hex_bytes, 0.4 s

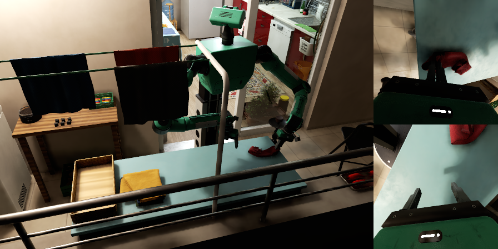R 270 1097 1340, 19 98 6, 85 -13 -51, 80. L 590 1161 1392, -32 95 -4, -94 -32 -14, 3. Base. Camera 2013, 0 58 82, 100 -1 0

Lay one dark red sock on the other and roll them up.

7437C37E380380481D3A57B793E77C9C07CA8ECFFF800800800
